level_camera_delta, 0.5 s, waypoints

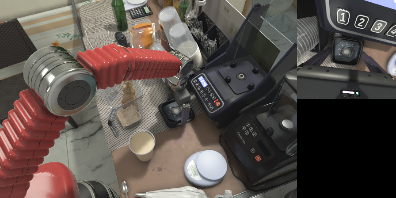R 58 779 501, 0 100 -1, 38 -1 -92, 128. Camera 1545, -7 81 59, 100 8 0

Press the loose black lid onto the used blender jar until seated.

R499501501501499500460
